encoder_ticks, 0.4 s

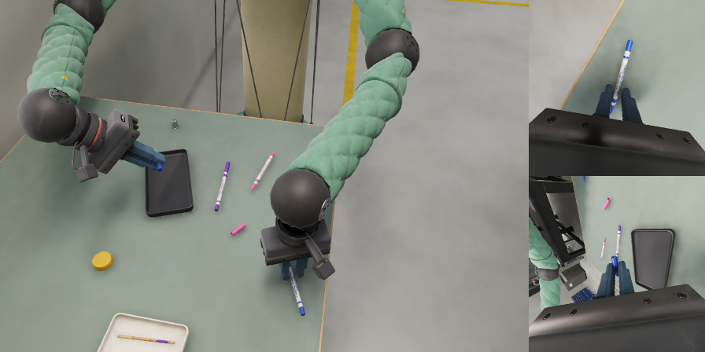R joints 64 12 -53 57 -83 96 6, 923 43 131, -40 59 -70, 38 -59 -71, 9. L joints 60 25 -44 53 49 -95 44, 1018 348 20, 0 0 -100, 49 -87 0, 18. Torso joints 697. Camera 1424 411 702, -66 -19 -72, -28 96 0
2775,2188,1447,2699,1103,3146,2121,9,2726,2332,1544,2654,2606,966,2549,18,697

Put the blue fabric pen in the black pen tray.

2775,2188,1447,2699,1103,3146,2121,0,2727,2334,1529,2649,2617,978,2552,18,698
